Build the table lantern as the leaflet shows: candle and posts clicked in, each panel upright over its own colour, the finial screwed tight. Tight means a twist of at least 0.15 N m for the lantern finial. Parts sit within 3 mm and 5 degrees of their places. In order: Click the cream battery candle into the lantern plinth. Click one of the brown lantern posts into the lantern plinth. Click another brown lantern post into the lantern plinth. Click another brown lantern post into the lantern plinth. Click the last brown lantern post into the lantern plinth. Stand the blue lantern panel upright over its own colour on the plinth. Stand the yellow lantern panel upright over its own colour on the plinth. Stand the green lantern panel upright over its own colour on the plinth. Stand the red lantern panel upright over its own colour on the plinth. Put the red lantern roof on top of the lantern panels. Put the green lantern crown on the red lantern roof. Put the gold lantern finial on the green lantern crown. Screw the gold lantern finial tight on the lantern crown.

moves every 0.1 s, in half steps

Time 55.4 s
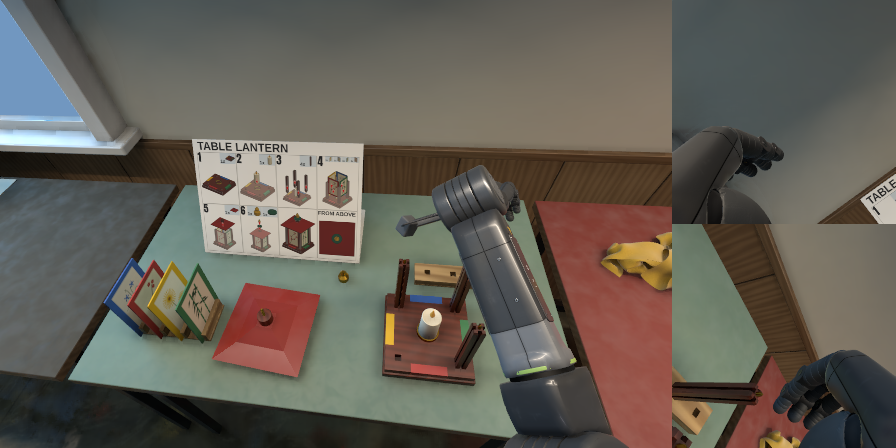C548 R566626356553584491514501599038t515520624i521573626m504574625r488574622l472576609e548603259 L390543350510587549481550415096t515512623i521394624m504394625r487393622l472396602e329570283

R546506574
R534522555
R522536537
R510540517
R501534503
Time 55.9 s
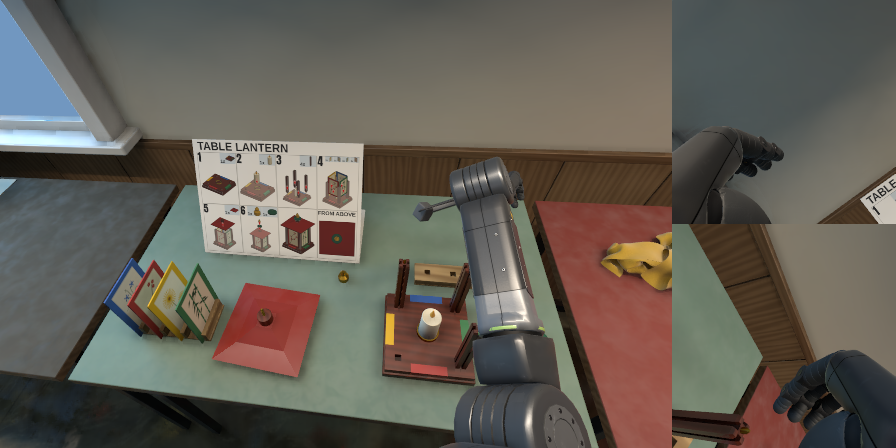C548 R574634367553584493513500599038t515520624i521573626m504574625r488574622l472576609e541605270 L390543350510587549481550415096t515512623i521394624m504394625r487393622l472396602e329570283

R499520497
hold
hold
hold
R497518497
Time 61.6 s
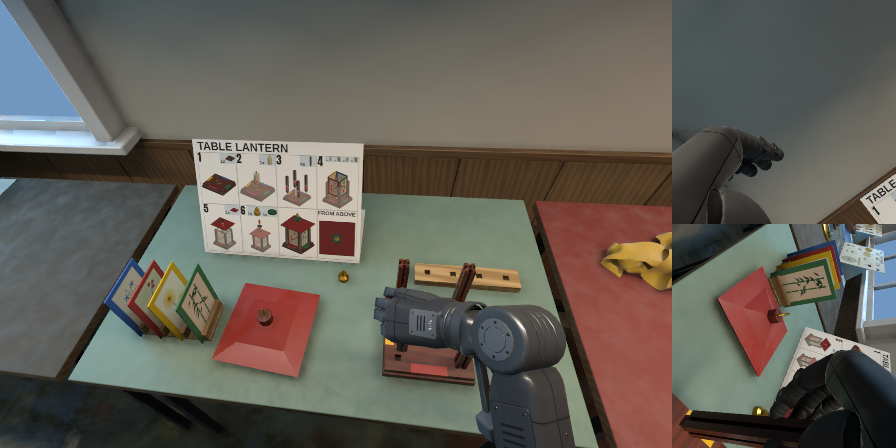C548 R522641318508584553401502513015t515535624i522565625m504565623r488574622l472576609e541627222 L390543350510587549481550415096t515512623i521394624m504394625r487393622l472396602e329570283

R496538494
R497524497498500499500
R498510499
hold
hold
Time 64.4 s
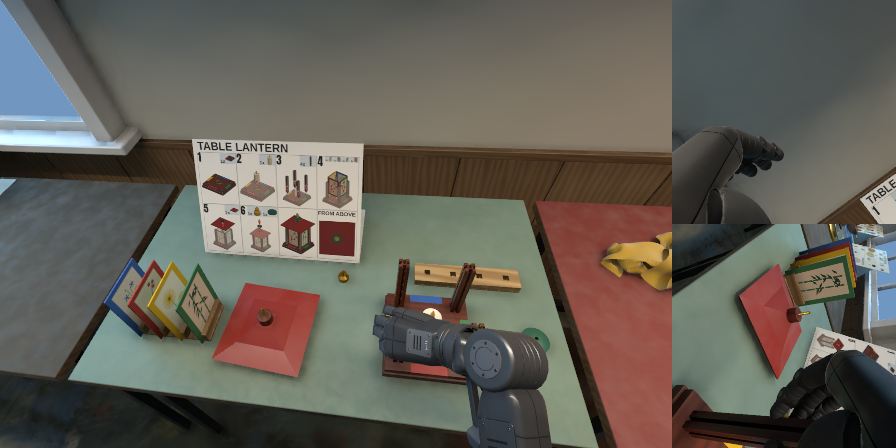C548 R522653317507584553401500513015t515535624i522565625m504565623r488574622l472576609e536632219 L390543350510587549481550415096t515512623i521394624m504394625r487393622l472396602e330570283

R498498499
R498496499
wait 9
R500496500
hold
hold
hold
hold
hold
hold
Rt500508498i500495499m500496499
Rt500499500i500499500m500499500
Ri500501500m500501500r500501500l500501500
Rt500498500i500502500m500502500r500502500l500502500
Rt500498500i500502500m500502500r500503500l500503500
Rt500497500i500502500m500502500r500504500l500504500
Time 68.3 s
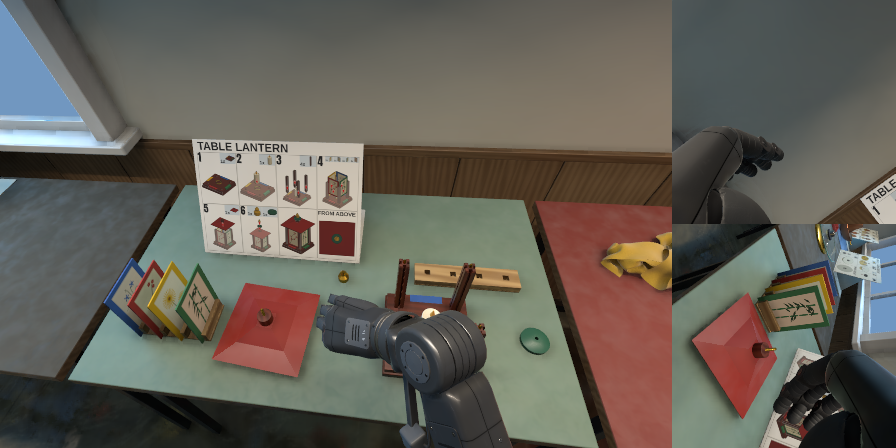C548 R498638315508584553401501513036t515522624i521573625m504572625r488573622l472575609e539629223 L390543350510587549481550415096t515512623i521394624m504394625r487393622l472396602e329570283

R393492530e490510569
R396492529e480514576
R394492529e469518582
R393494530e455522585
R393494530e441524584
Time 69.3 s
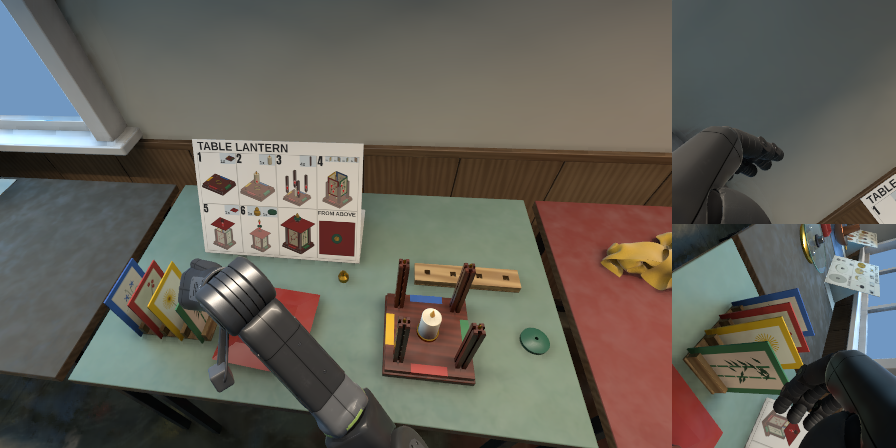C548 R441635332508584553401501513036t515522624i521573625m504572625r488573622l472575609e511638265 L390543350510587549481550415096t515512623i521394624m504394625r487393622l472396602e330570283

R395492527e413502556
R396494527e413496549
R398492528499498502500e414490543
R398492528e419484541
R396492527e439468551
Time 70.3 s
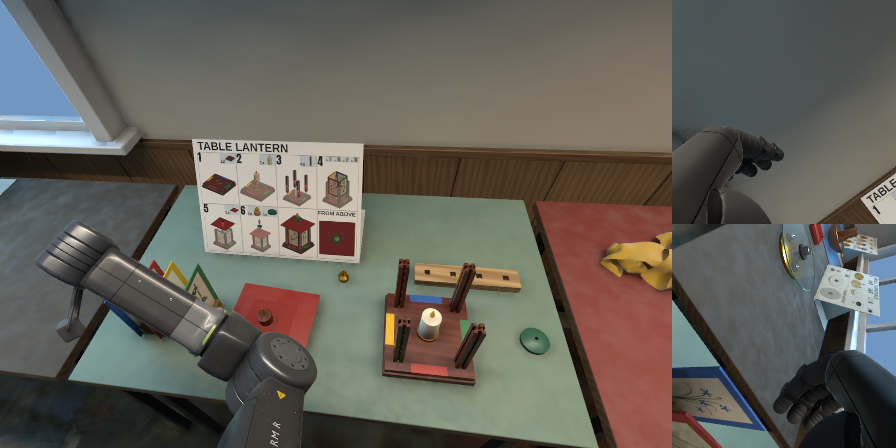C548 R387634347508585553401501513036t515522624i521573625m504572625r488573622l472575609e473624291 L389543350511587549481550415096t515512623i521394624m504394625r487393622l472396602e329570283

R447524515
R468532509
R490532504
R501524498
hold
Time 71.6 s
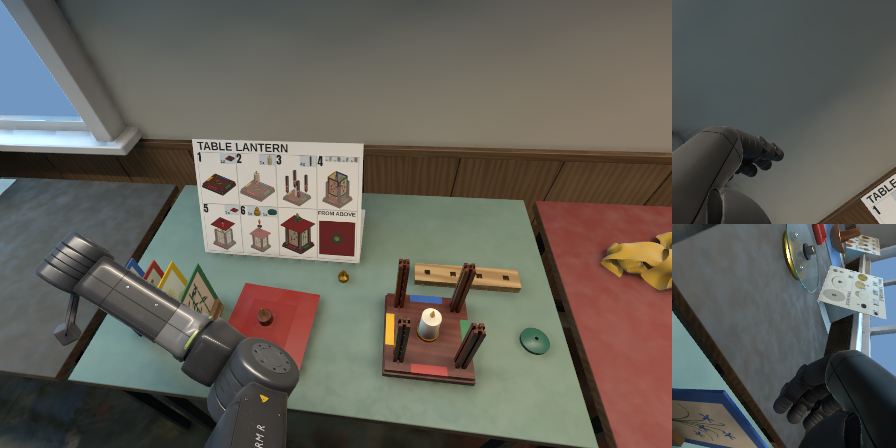C548 R381641349507585553401500512036t515522624i521573625m504572625r488573622l472575609e467625289 L389543350511587549481550415096t515512623i521394624m504394625r487393622l472396602e329570283

hold
R503498499
Rt500501500i500499500m500499500r500498500l500498500
R502510501t500506500i500493500m500493500r500492500l500492500
R503526503498500499500t500511500i500489500m500490500r500489500l500489500
R504536501t500501500i500500501m500501500r500496500l500496500
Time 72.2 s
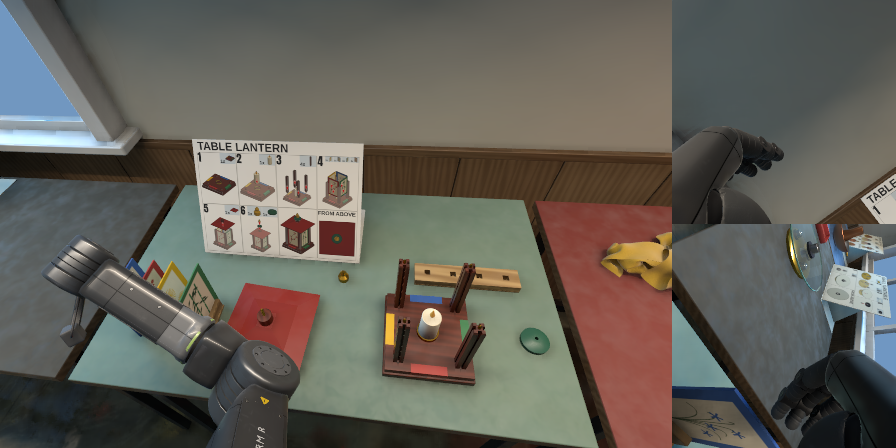C548 R381645350507585552401501513021t515529624i521565625m504565625r488565622l472566609e467625289 L389543350511587549481550415096t515512623i521394624m504394625r487393622l472396602e329570283

R503536499t500505499i500498500m499500500r500497500l500497500
R503532499t500501500i500497500m500497500r500498500l500498500
R503522499i500494500m500496501
Rt500502501m500496500
R501502498t500501500i500498500m499500500
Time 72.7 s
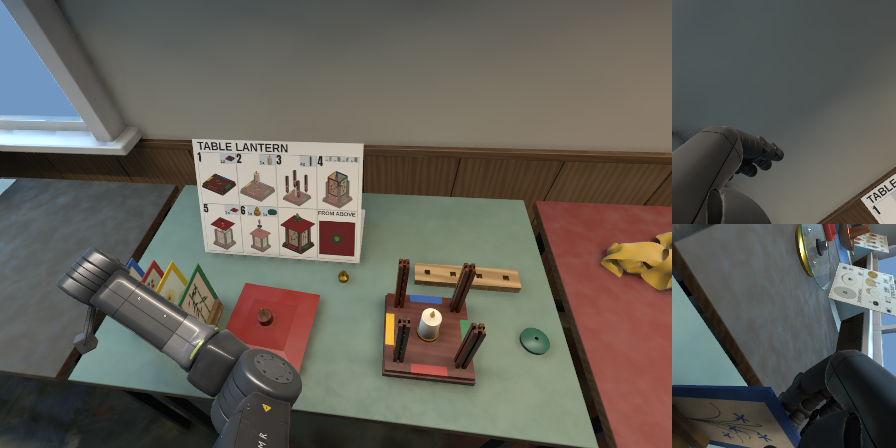C548 R381652350507585552401501512017t516530624i521562626m504563625r488562622l472564609e468628287 L389543350511587549481550415096t515512623i521394624m504394625r487393622l472396602e329570283

R501498498t500508498i500495498m500498499
Rt500501500i500499500m500499500
Rt500503501i500497500m500497501
Rt501509498i500493497m500493497
Rt501511497i500493498m500493497
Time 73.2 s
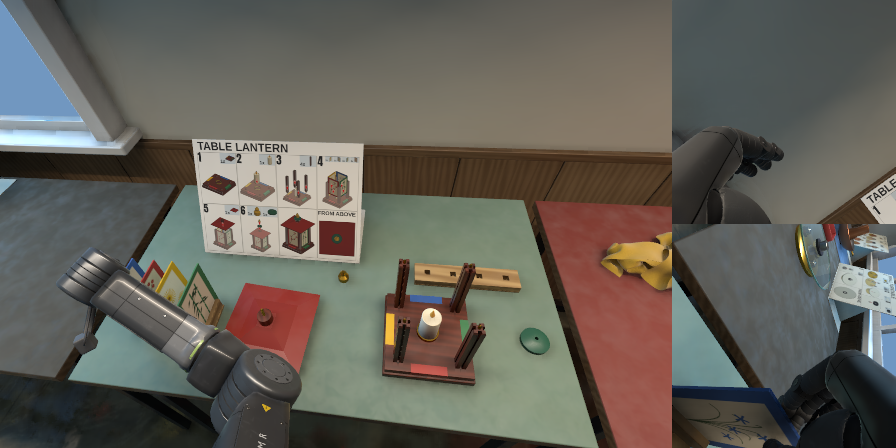C548 R381652350507585552401501512003t516538623i521555624m504558624r488562622l472564609e467628287 L389543350511587549481550415096t515512623i521394624m504394625r487393622l472396602e329570283

Rt502513496i500493497m501493497
Rt501511497i500493497m501494497
Ri500493497m501494496
Rt500511496m500494496
Ri499494498
Rm500495498
Rt501511496
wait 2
R503476499
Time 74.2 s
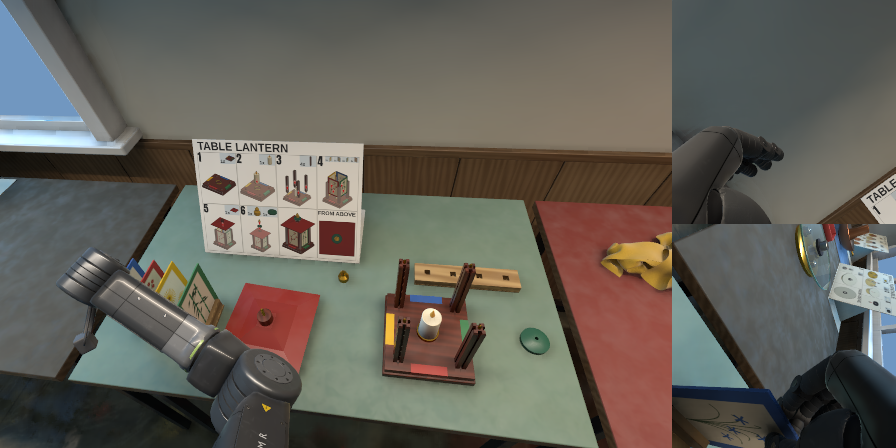C548 R381652350507585552401501512000t516541623i522554624m505554622r488562622l472564609e467628287 L389543350511587549481550415096t515512623i521394624m504394625r487393622l472396602e329570283

R503450499
R503426499501502503500
R501410496500504500500
R504398495500508500500
R505386498500512500500
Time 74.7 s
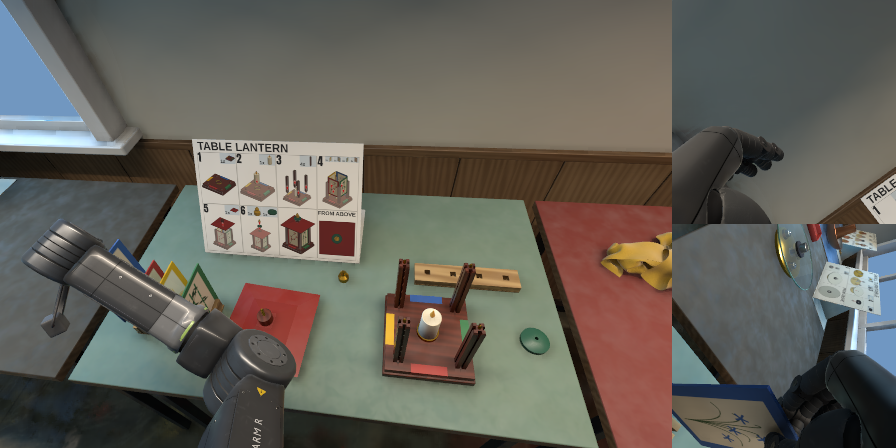C548 R382632350508585552401500516000t517541623i522555624m505553622r488562622l472564609e465621292 L389543350511587549481550415096t515512623i521394624m504394625r487393622l472396602e329570283

R507386499500518500500e488432540
R508386497498522499500e497414546
R520390497498526499500e499414540
R533396498500526500500e497430529
R555410496500526500500e520440525
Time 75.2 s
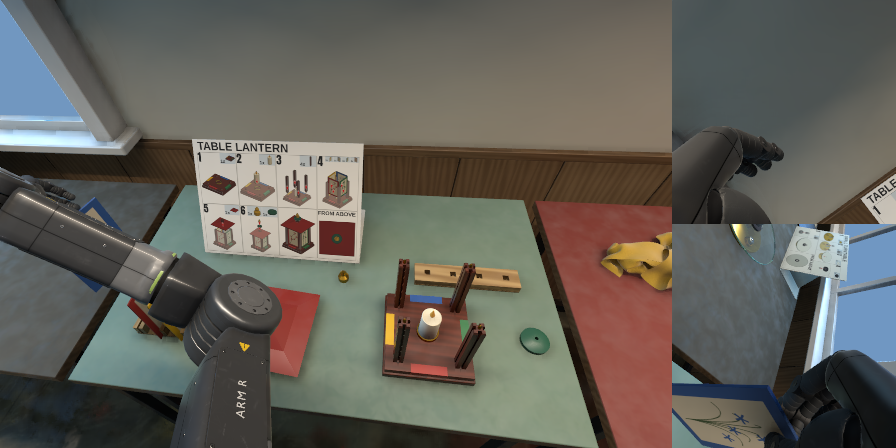C548 R386603349519585549406500535000t517541623i522555624m505553622r488562622l472564609e464601302 L389543350511587549481550415096t515512623i521394624m504394625r487393622l472396602e329570283

R577428496500526500500e552436527
R596450497500528500500e583436525
R607474496498528499500e599442516
R609490496498526499500e597462505
R609496496498526499500e584486495
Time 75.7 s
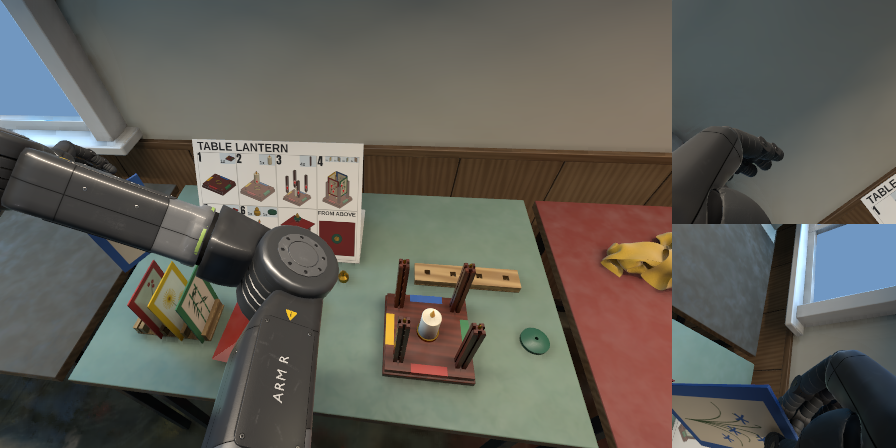C548 R412592349530585542418500558000t517541623i522555624m505553622r488562622l472564609e485587307 L390543350511587549481550415096t515512623i521394624m504394625r487393622l472396602e329569283

R607498496498526499500
R609496496498528499500
R609498496498528499500
R609498496498526499500
R609498496498526499500
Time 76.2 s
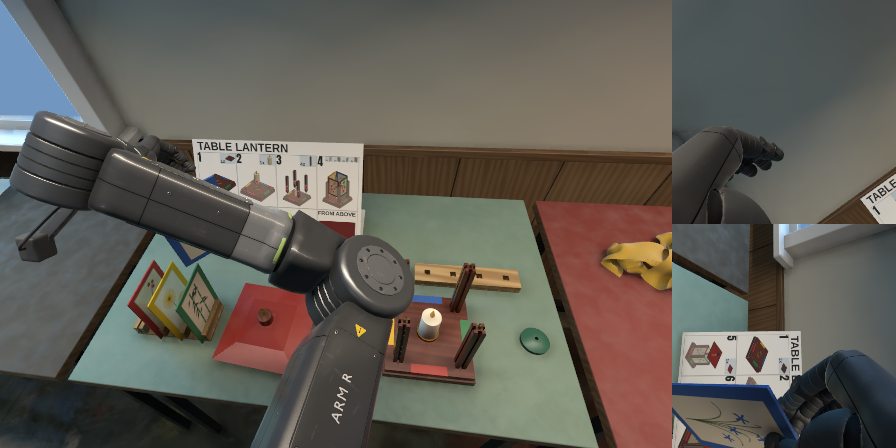C548 R441592348539586533435501576000t517541623i522555624m505553622r488562622l472564609e505588302 L390543350511587549481550415096t515512623i521394624m504394625r487393622l472396602e329569283

R611496497500528500500e572496471
R609498496501528498500e581478466
R607496497499526497500e575478463
R607496497498526499500e566490460
R607496496498526499500e560496457
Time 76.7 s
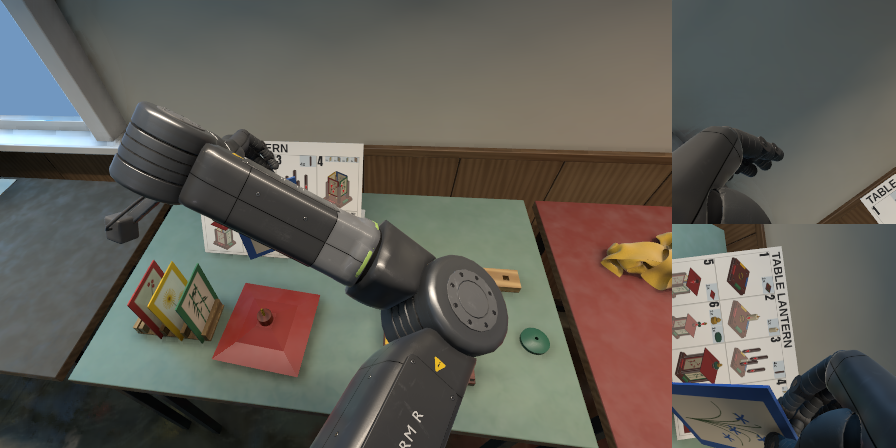C548 R472592348547586521456502590000t517541623i522555624m505553622r488562622l472564609e525585293 L390543350511587549481550415096t515512623i521394624m504394625r487393622l472396602e329569283

R607498496498526499500e556496456
R607498496498528499500e552496456
R608496498501528498500e548494455
R607496497501526498500e547490452
R607496496500526500500
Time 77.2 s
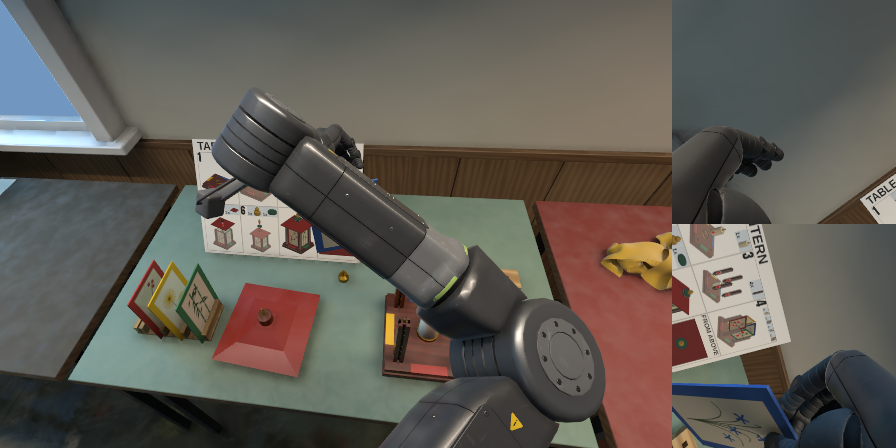C548 R501592347551586508479503598000t517541623i522555624m505553622r488562622l472564609e540584280 L390543350510587549481550415096t515512623i521394624m504394625r487393622l472396602e329570283

R609496496500526500500
R607498497501526498500
R603500496499524497500
R597504496498518499500
R586510496500510500500
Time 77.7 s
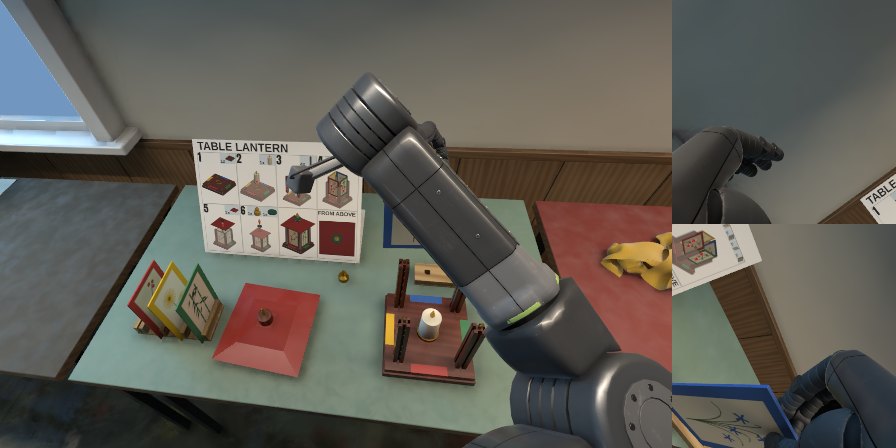C548 R530593346551586496502504600000t517541623i522555624m505553622r488562622l472564609e549582268 L390543350510587549481550415096t515512623i521394624m504394625r487393622l472396602e329570283

R564522496503506499500
R543530496
R520532497
R505528498500500500500
R498516499
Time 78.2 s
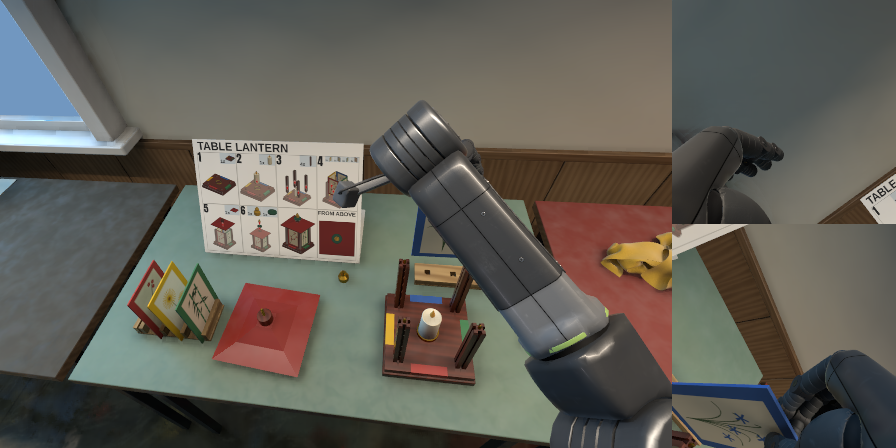C548 R541601346551586495504503600000t517541623i522555624m505553622r488562622l472564609e553582260 L390543350510587549481550415096t515512623i521394624m504394625r487393622l472396602e329570283

hold
R497496497
hold
hold
hold
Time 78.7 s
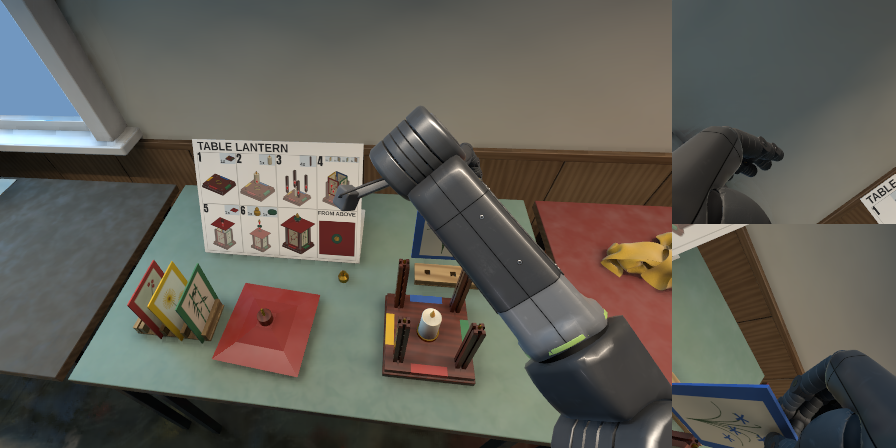C548 R541601346551586495504503600000t517541623i522555624m505553622r488562622l472564609e553582260 L390543350510587549481550415096t515512623i521394624m504394625r487393622l472396602e329570283

R495498496
R493496497
hold
hold
L497498497
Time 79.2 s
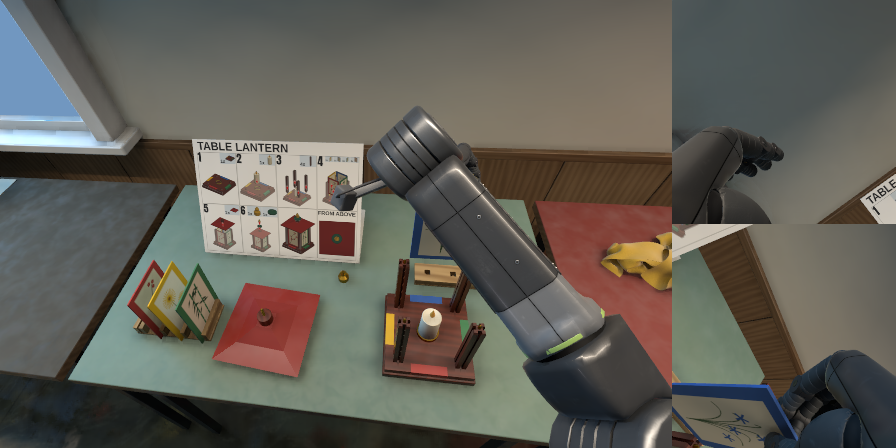C548 R540601346551586495504503600000t517541623i522555624m505553622r488562622l472564609e553582260 L390543350510587549481550415096t515512623i521394624m504394625r487393622l472396602e329570283

hold
R499498497
R500504500497500501500
R499508502495502502500
R499508502494502504500
R499506502497500503500
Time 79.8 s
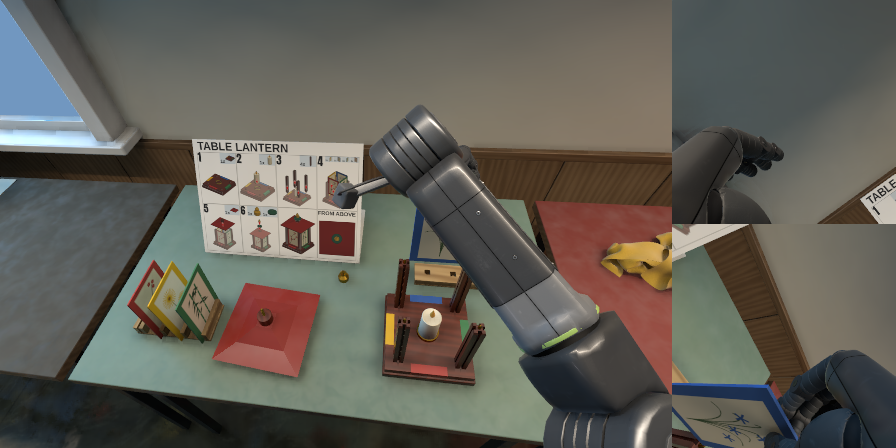C548 R541603347550587492505506600000t517541623i522555624m505553622r488562622l472564609e552582261 L390543350510587549481550415096t515512623i521394624m504394625r487393622l472396602e329570283

R498506499497500501500
R497506497
R497504497
R499504497
R499504497
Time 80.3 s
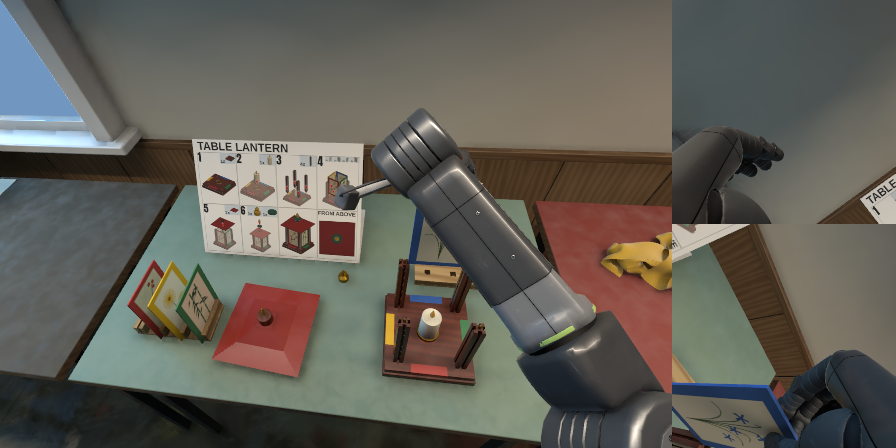C548 R541605347549587491505508600000t517541623i522555624m505553622r488562622l472564609e552583261 L390543350510587549481550415096t515512623i521394624m504394625r487393622l472396602e329570283

R499504497
R499506497
R497506497
hold
hold
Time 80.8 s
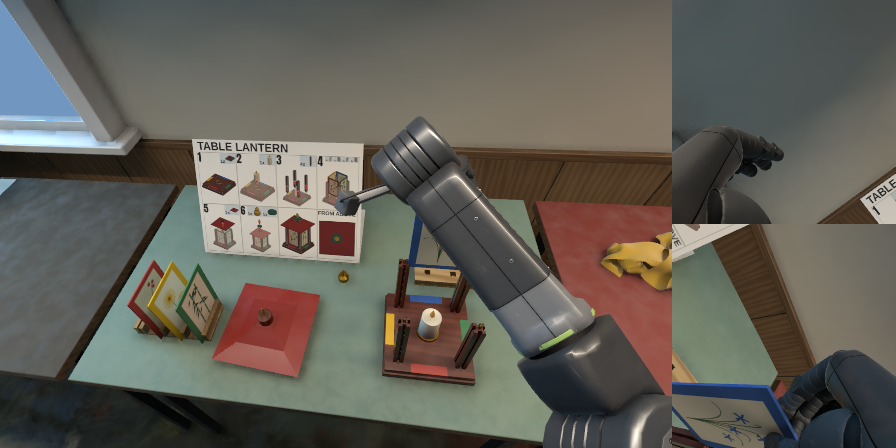C548 R541608347549587491505508600000t517541623i522555624m505553622r488562622l472564609e552583261 L390543350510587549481550415096t515512623i521394624m504394625r487393622l472396602e329570283

R498518499
R498544499
R499564497
R499572497
R499578497
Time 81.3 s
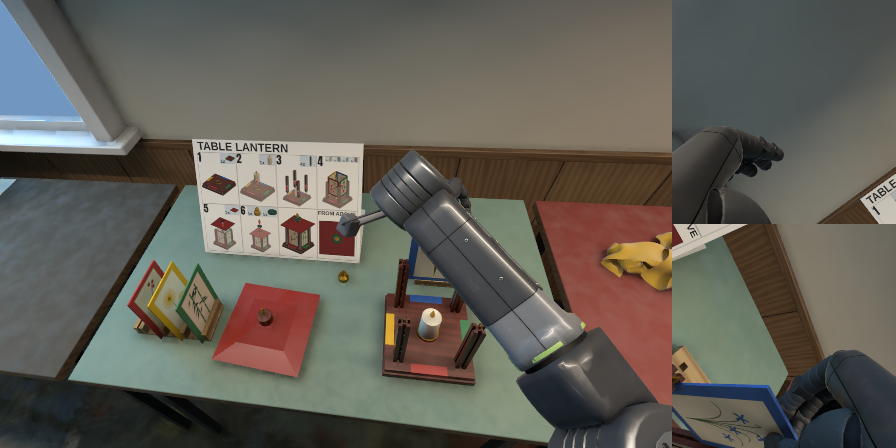C548 R541621347549587491505508600000t517541623i522555624m505553622r488562622l472564609e553586259 L390543350510587549481550415096t515512623i521394624m504394625r487393622l472396602e329570283

R499578497
R499574497e499510497
R498566499e499510497
R498554499e498510499
R499544497
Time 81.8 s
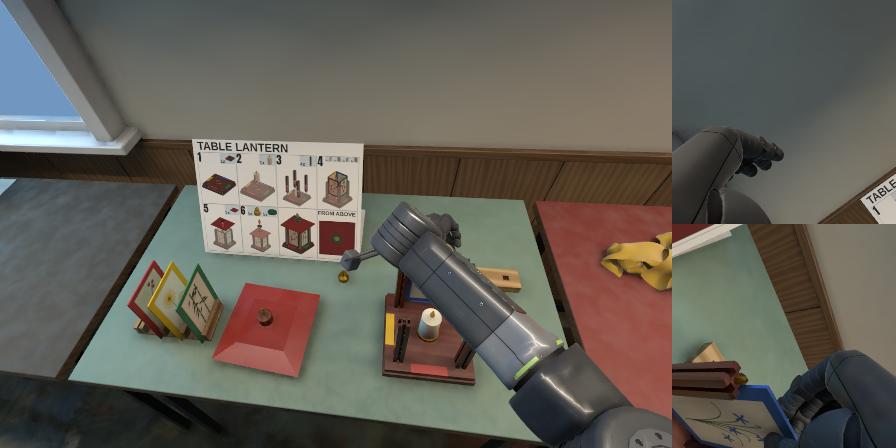C548 R541640347549587491505508600000t517540623i521554624m505553621r488562622l472564609e553589258 L390543350510587549481550415096t515512623i521394624m504394625r487393622l472396602e329570283

R499532497
R500522500
hold
R499500497
hold
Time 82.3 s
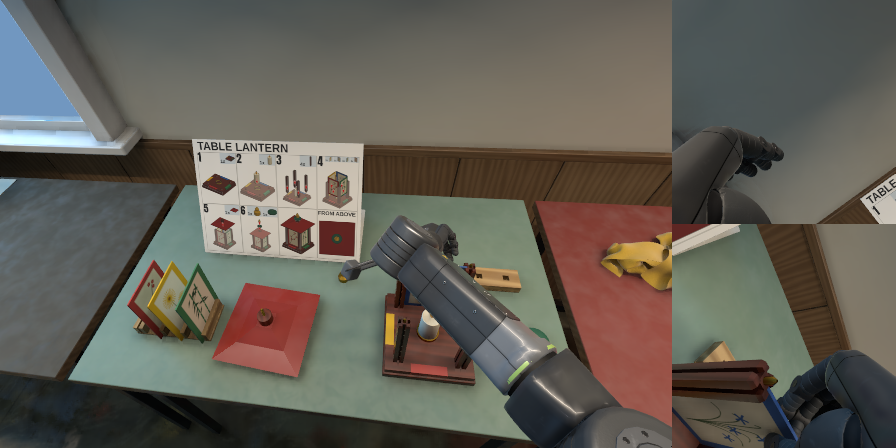C548 R541645347549587491505507600000t517540623i521554624m505553621r488562622l472564609e552590258 L390543350510587549481550415096t515512623i521394624m504394625r487393622l472396602e329570283

hold
R499500497t500506498i500497499m500498499
Rt500501500i500501500m500500501
Rt500499500m500501500r500501500l500501500
Rt500499500i500502500m500502500r500502500l500502500
Rt500498500i500502500m500503500r500503500l500503500
Rt500498500i500503500m500503500
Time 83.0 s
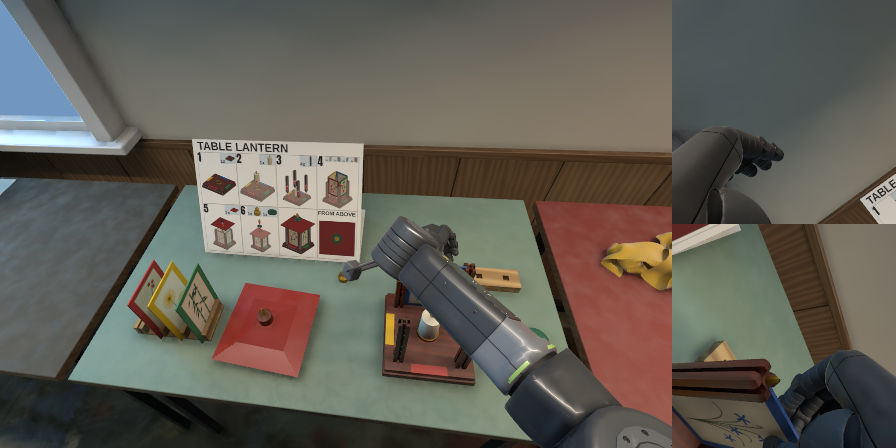C548 R541646347549587491505508600003t517537624i522556624m505555622r488564622l472566609e552590258 L390543350510587549481550415096t515512623i521394624m504394625r487393622l472396602e329570283

Ri500501500m500501500r500501500l500501500
Rt500497500i500501501m500501501r500498500l500499500
Rt499496500i500502501m500503502r500498500l500498500
Ri500503501m500504502
R498484499t499497501i500503501m500504502
R499464497i499503501m499503502
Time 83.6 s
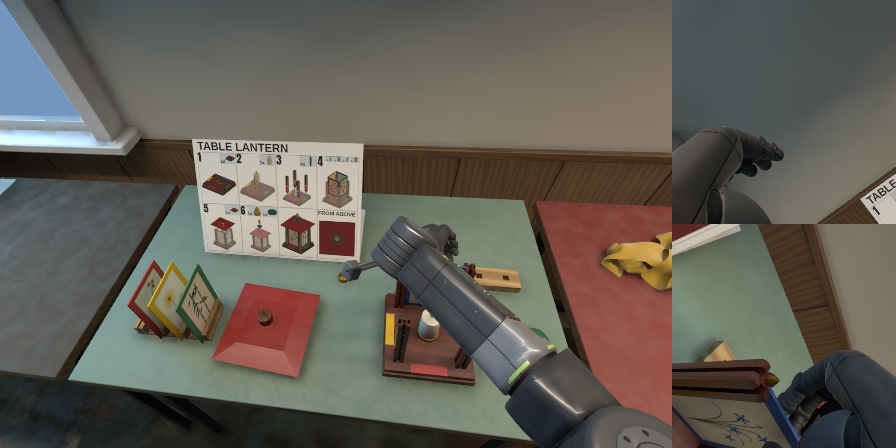C548 R541645347549587491505508600012t516533624i522560625m505560624r488563622l472565609e552590258 L390543350510587549481550415096t515512623i521394624m504394625r487393622l472396602e329570283

R488444497500498500500
R471430497500496500500
R443432497502490501500m500501500
R415448496502480501500
R396462495500470500500
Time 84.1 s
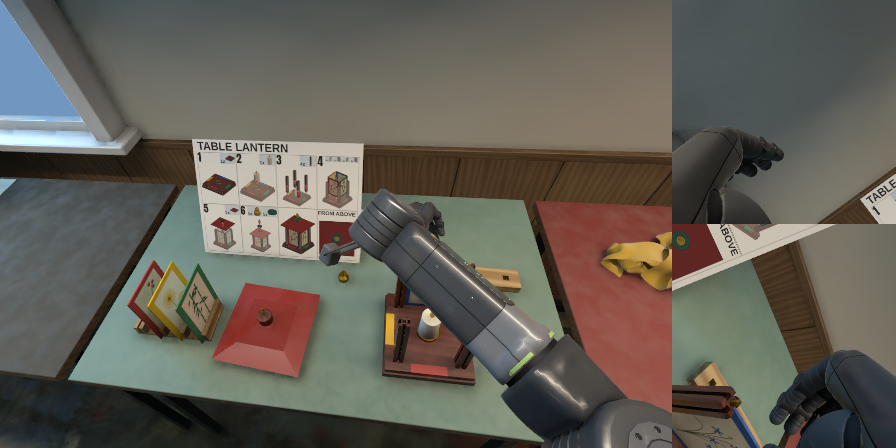C548 R529630347549587496496506600015t515532625i521562626m504562625r488563622l472565609e552588260 L390543350510587549481550415096t515512623i521394624m504394625r487393622l472396602e329570283

R394470496500466500500
R392476495502464501500
R392480495502464501500
R392484495502464501500e477510536
R390486495502462501500
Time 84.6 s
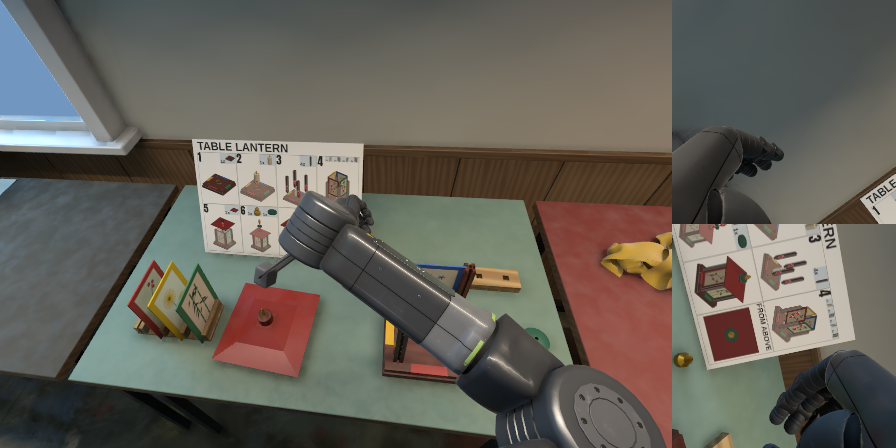C548 R500624347548587513464505593015t515532625i521562626m504562625r488563622l472565609e546592269 L390543350510587549481550415096t515512623i521394624m504394625r487393622l472396602e329570283

R390490495501462503500
R390494495501462503500
R390496495502462501500
R390498495502462501500
R392498495502464501500
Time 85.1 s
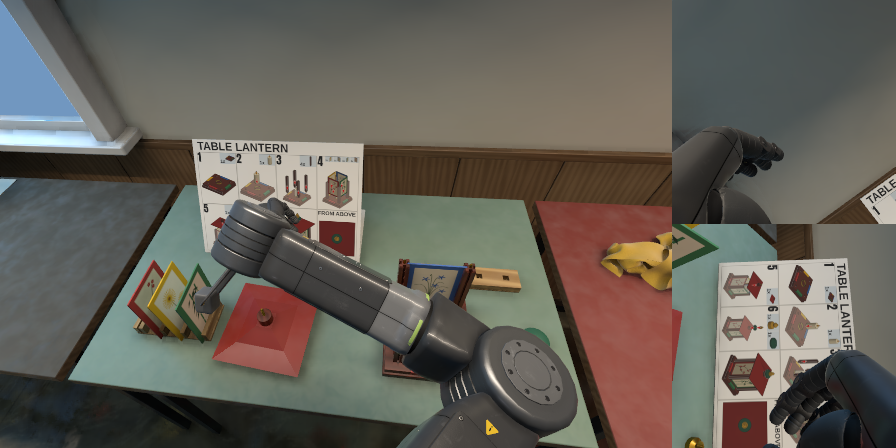C548 R470623347539587530433504574015t515532625i521562626m504562625r488563622l472565609e536597280 L390543350510587549481550415096t515512623i521394624m504394625r487393622l472396602e329570283

R392500495501464503500
R390504495503462503500
R394508496504462501500e449510536
R394510496502462501500
R394512496502462501500
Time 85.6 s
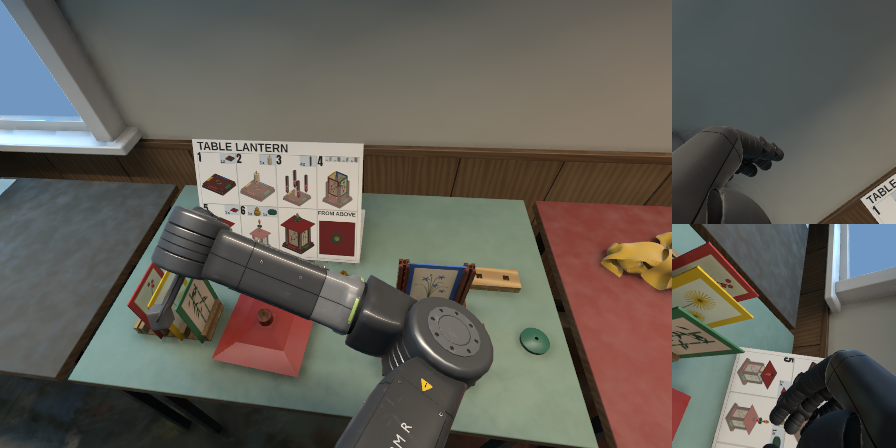C548 R441625346525587543412502547015t515532625i521562626m504562625r488563622l472565609e521601291 L390543350510587549481550415096t515512623i521394624m504394625r487393622l472396602e329569283

R396518497501464503500
R396520497501464503500
R400524497503466503500
R411528497504472501500
R428534497502480501500
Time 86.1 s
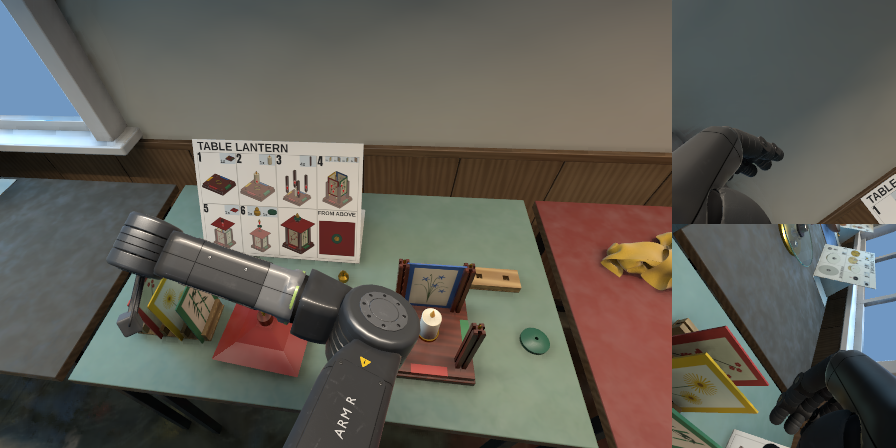C548 R413631346509586550401501517015t515532625i521562626m504562625r488563622l472565609e504605297 L390543350510587549481550415096t515512623i521394624m504394625r487393622l472396602e329570283

R448538496
R468540498499496502500
R488536497
R499524497
R501508498502500501500
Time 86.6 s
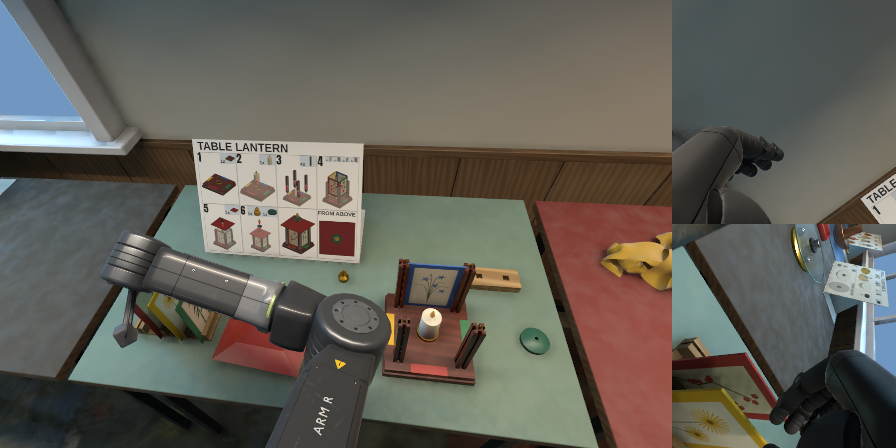C548 R405641346507586550401500512015t515532625i521562626m504562625r488563622l472565609e498610297 L389543350511587549481550415096t515512623i521394624m504394625r487393622l472396602e329570283

hold
R501498498
hold
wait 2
R504498500
hold
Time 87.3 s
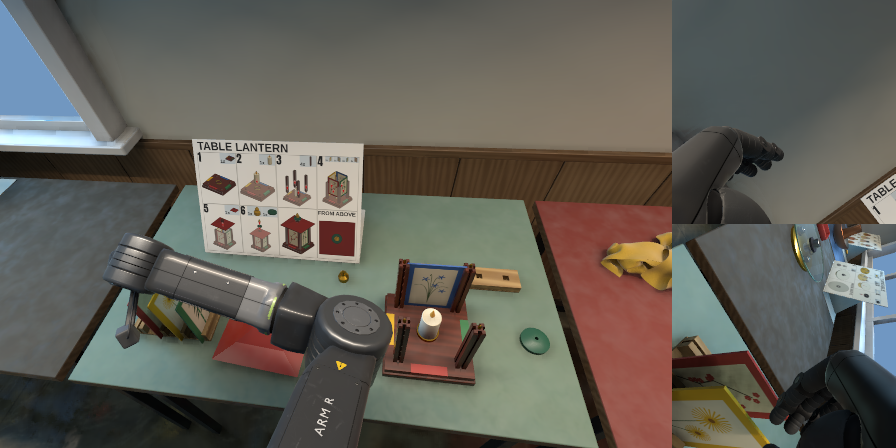C548 R405641346506586550401500512015t515532625i521562626m504562625r488563622l472565609e499610297 L389543350511587549481550415096t515512623i521394624m504394625r487393622l472396602e329570283

hold
hold
R498512499
R496528499
R496538499498500499500
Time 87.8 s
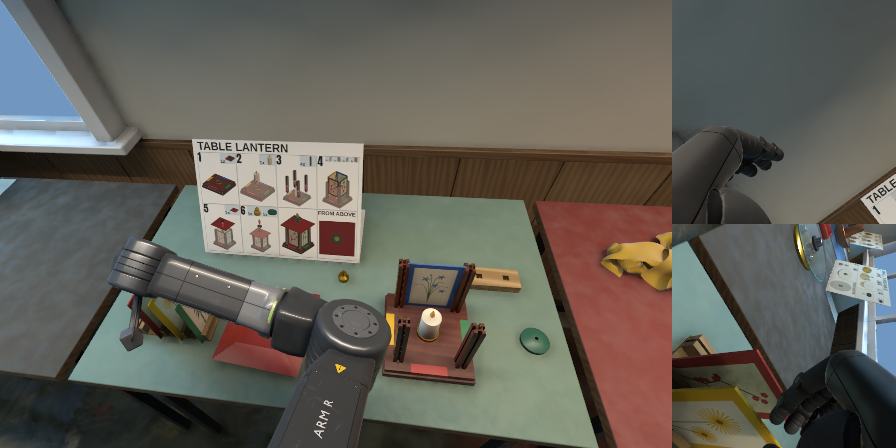C548 R405646347507586550401500512015t515532625i521562626m504562625r488563622l472565609e498612296 L389543350511587549481550415096t515512623i521394624m504394625r487393622l472396602e329570283

R499538497
R499530497
R501522498
R501510498
hold
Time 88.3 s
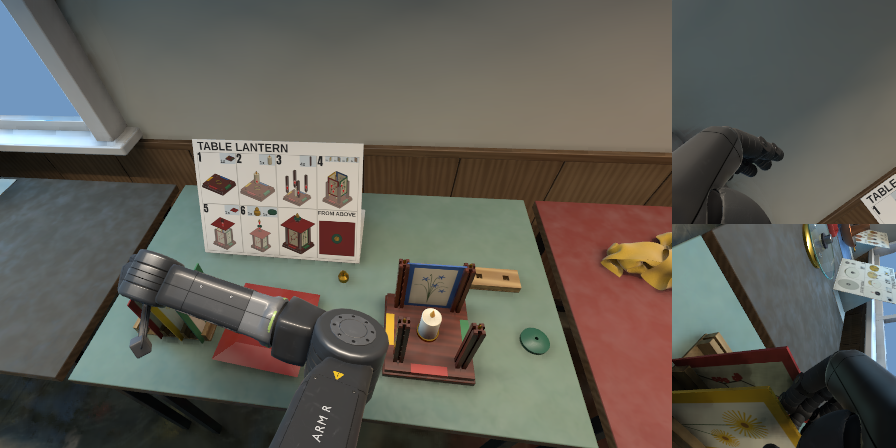C548 R404652347507587550401501512015t515532625i521562626m504562625r488563622l472565609e498615294 L389543350511587549481550415096t515512623i521394624m504394625r487393622l472396602e329570283

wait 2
Rt501513497i501493498m500493497
hold
Rt502513497i501493498m500493497
Rt502512496i500493497m501494496
Rt502514495m501494497
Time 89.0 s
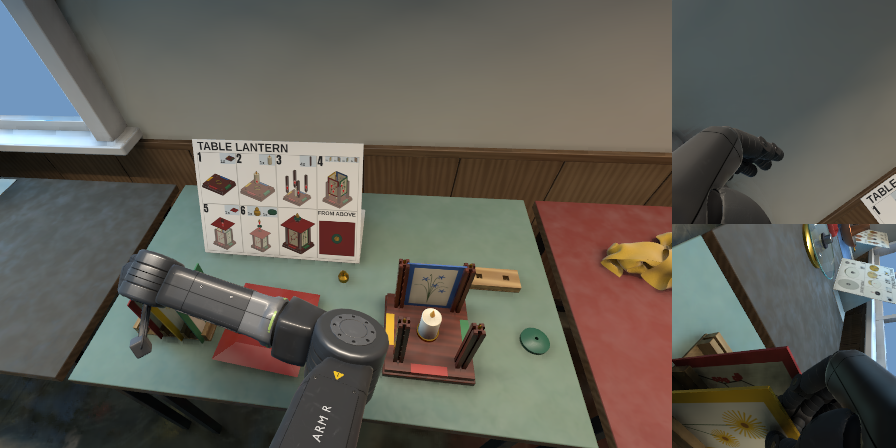C548 R404652347507587550401501512000t517542623i522556624m504556622r488563622l472565609e498615294 L389543350511587549481550415096t515512623i521394624m504394625r487393622l472396602e329570283

hold
Ri499494498
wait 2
R501476498
R501450498
R499426497e501464520
